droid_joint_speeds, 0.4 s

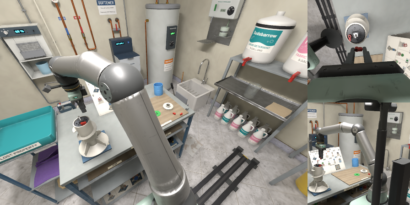R joints -7 28 15 77 -7 76 114, 582 163 312, 0 -1 -100, 100 -4 0, 24. Torso joints 535. Base. Camera 4 105 736, 64 -41 -65, -54 -84 0

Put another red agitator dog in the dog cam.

[-0.05, 0.08, -0.02, 0.12, -0.03, -0.19, 0.04, 1.00, 0.000, 0.000, 0.000, 0.000]
